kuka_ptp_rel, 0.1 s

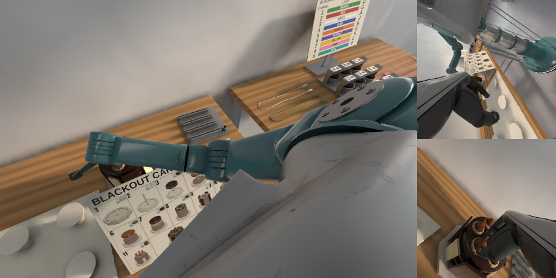R joints 32 8 -42 80 -5 -79 59, 527 -116 1033, 0 0 -100, 95 -32 0, 9, tips 15 30 124, 15 62 126, 7 45 63. L joints -22 53 35 87 103 -93 -130, 289 501 1122, 48 -10 -87, 17 98 -2, 24, tips 15 -20 124, 15 -74 126, 7 -43 74. Torso joints 558. Base. Head -48 52. Camera 65 -56 1608, 41 -46 -79, -74 -67 0

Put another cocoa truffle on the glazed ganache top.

R: GRIP(10.3)
R: SET_thumb({thumb_x 0.0, thumb_y -1.5, thumb_z 0.1})
